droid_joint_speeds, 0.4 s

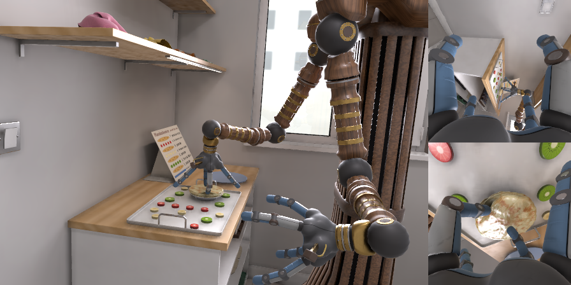R joints 45 29 -93 102 20 -105 122, 541 -87 58, 6 -16 -98, 33 -93 18, 58, tips 0 -39 171, 143 0 161, 0 39 171, -143 0 161. L joints 25 -14 64 96 88 -107 131, 239 561 142, 92 -31 -25, 39 62 67, 195, tips 0 110 179, 110 0 179, 0 -110 179, -110 0 179. Torso joints 518. Base. Camera 213 1417 512, 20 -97 -16, -98 -21 5

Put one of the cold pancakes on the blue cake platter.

[0.01, 0.02, -0.04, -0.02, 0.01, 0.04, 0.02, 0.76, 0.000, 0.012, -0.016, 0.000, 0.000, 0.000, 0.000, -0.019, -0.018, 0.000, 0.000, 0.000, 0.00, 0.00, 0.00, 0.00, 0.00, 0.00, 0.00, 0.00, 0.000, 0.000, 0.000, 0.000, 0.000, 0.000, 0.000, 0.000, 0.000, 0.000, 0.000, 0.000, 0.001, 0.000, 0.000, 0.000]
